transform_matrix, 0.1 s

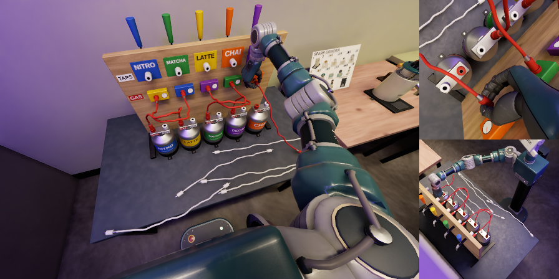R 661 -427 290, 17 -63 -75, -3 76 -65, 12, tips 15 33 124, 24 61 126, 7 60 125, -10 43 56, -22 42 51. Base. Head -16 56. Camera 123 -25 719, 53 -15 -83, -28 -96 0
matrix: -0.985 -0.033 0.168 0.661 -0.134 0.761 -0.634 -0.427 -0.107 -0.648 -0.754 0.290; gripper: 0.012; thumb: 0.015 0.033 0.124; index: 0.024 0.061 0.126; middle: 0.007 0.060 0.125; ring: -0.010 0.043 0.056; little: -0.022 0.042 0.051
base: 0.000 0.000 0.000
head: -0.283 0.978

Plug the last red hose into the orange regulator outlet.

matrix: -0.987 -0.023 0.159 0.667 -0.120 0.762 -0.637 -0.427 -0.107 -0.648 -0.754 0.290; gripper: 0.000; thumb: 0.015 0.051 0.118; index: 0.022 0.052 0.123; middle: 0.006 0.052 0.122; little: -0.021 0.041 0.051
